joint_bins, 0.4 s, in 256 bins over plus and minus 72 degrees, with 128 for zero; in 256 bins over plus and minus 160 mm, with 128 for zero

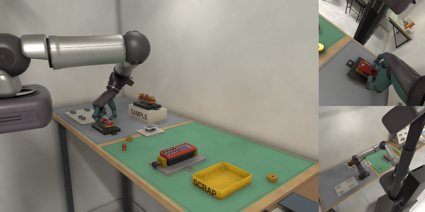R joints 6 88 72 85 -55 89 -118, 375 250 33, 3 -3 -100, -98 -20 -3, 17, tips 17 25 107, 18 69 108, 6 45 63, -10 43 56, -22 41 51. Torso joints 775. Base. Camera 114 -811 379, 42 87 -25, 90 -44 -1

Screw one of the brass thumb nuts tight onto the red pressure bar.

128 128 128 128 128 128 128 61 128 127 128 127 129 127 128 127 135 128 126 131 128 127 133 128 128 128 128
